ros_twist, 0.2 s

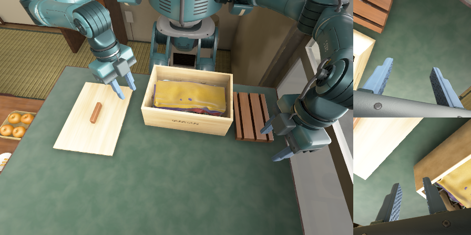R 482 -130 894, 12 19 -97, -85 52 0, 35. L 616 270 926, 3 -9 -100, 97 26 1, 61. Base. Camera 828 56 1342, -52 -5 -85, -12 99 2

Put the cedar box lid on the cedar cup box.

right_twist: {linear: {x: 0.011, y: -0.099, z: -0.026}, angular: {x: -0.12, y: 0.10, z: -0.60}}
right_gripper: {position: 0.035}
left_twist: {linear: {x: 0.000, y: 0.000, z: 0.000}, angular: {x: 0.00, y: 0.00, z: 0.00}}
left_gripper: {position: 0.061}
cmd_vel: {linear: {x: 0.000, y: 0.000}, angular: {z: 0.00}}
